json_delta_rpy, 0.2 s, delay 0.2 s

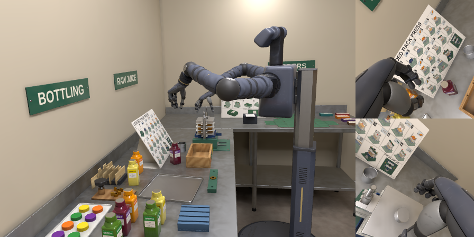R 513 -103 1065, 1 0 -100, 98 19 1, 93, tips 15 -8 124, 21 98 126, 4 101 126, -12 100 122, -27 91 109. L 500 318 1166, 0 1 -100, -97 26 0, 20, tips 14 -29 124, 24 -64 125, 6 -64 125, -10 -41 66, -22 -40 59. Base. Camera -156 1631 1414, 44 -87 -21, -90 -44 -5

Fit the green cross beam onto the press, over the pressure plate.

{"right": {"position": {"x": 12.0, "y": 7.2, "z": 17.0}, "rotation": {"roll": -0.2, "pitch": 0.4, "yaw": -11.5}, "grip": 0.62, "thumb": {"thumb_x": 0.0, "thumb_y": 7.1, "thumb_z": 0.3}, "index": {"index_x": 0.1, "index_y": -2.2, "index_z": -0.2}, "middle": {"middle_x": 0.0, "middle_y": -8.1, "middle_z": -0.1}, "ring": {"ring_x": -0.1, "ring_y": -5.9, "ring_z": -0.4}}}
